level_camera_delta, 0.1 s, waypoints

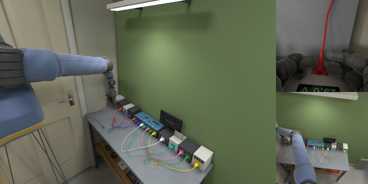R -275 769 1344, -3 100 -1, -69 -1 73, 18, tips 0 -22 159, 15 17 160, -15 20 160. Base. Camera 814, 1 41 91, 100 -1 0

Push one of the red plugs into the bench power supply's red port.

R492481494498501501501t500502500i500500500m500502500 B500500500
